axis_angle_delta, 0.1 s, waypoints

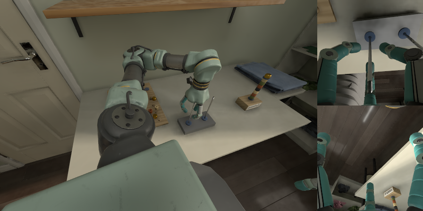R 451 -34 227, 0 0 -100, 0 100 0, 142, tips 0 -82 147, 71 41 147, -71 41 147. L 344 363 121, 0 0 -100, 94 33 0, 40, tips 0 28 147, 24 -14 147, -24 -14 146. Base. Head 67 46. Camera 56 77 550, 26 64 -72, 92 -38 0

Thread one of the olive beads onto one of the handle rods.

right position: 0.0 0.0 0.0; rotation: 0.68 -0.72 0.14 0.1
left position: -0.4 0.9 9.6; rotation: -0.37 -0.24 -0.90 0.8; gripper: 2.9; thumb: 0.0 -0.6 0.0; index: -0.6 0.3 0.0; middle: 0.5 0.3 0.0
base: 0.1 0.0 0.0
head: -1.0 0.0
